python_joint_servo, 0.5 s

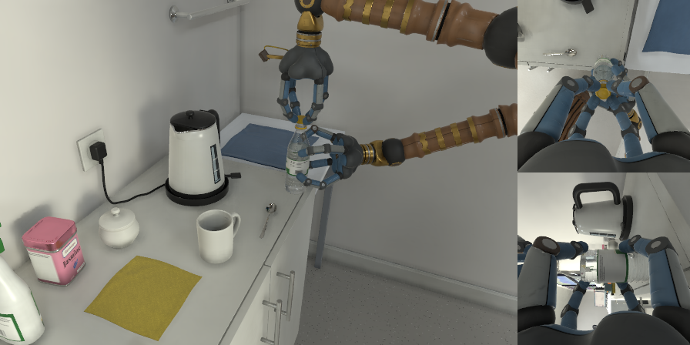R joints 5 68 -109 49 36 39 -94, 822 289 102, 21 98 0, -69 15 -71, 81, tips 0 -51 178, 52 -1 178, -2 49 178, -50 -1 178. L joints -31 89 84 73 -88 -95 143, 825 293 231, 0 0 -100, 100 8 0, 24, tips 0 21 178, 22 0 178, 0 -23 179, -22 0 178. Torso joints 306. Camera 0 777 619, 79 -35 -51, -39 -92 3
right.servo_j([0.084, 1.191, -1.904, 0.862, 0.627, 0.683, -1.641])
right.gripper.move(0.081)
right.move_thumb(0.000, -0.051, 0.178)
right.move_index(0.052, -0.001, 0.178)
right.move_middle(-0.002, 0.049, 0.178)
right.move_ring(-0.050, -0.001, 0.178)
left.servo_j([-0.539, 1.560, 1.472, 1.276, -1.532, -1.656, 2.492])
left.gripper.move(0.024)
left.move_thumb(0.000, 0.021, 0.178)
left.move_index(0.022, 0.000, 0.178)
left.move_middle(0.000, -0.023, 0.179)
left.move_ring(-0.022, 0.000, 0.178)
torso.move(0.306)

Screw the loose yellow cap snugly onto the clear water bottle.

right.servo_j([0.083, 1.190, -1.905, 0.858, 0.627, 0.685, -1.638])
right.gripper.move(0.066)
right.move_thumb(-0.001, -0.036, 0.174)
right.move_index(0.035, 0.005, 0.173)
right.move_middle(0.006, 0.032, 0.172)
right.move_ring(-0.029, -0.010, 0.170)
left.servo_j([-0.538, 1.547, 1.477, 1.274, -1.521, -1.648, 2.493])
left.gripper.move(0.009)
left.move_thumb(0.000, -0.004, 0.163)
left.move_index(-0.011, 0.000, 0.156)
left.move_middle(0.000, 0.014, 0.154)
left.move_ring(0.013, -0.002, 0.155)
